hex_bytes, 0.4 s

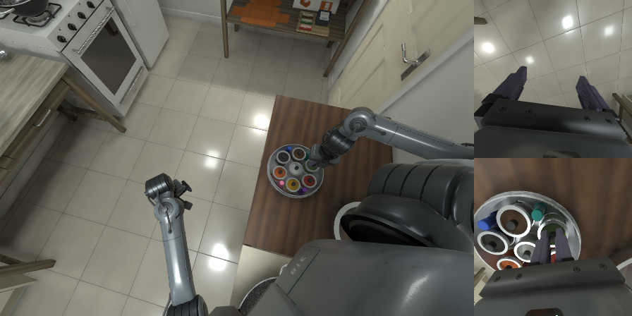R 321 741 263, 0 100 0, 96 0 -29, 14. L -240 790 130, 0 100 0, -69 0 -72, 94. Base. Camera 804, 0 93 36, 100 0 0

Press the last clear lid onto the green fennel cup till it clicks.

8027FC843800800800EB6800800800800800800000800800800
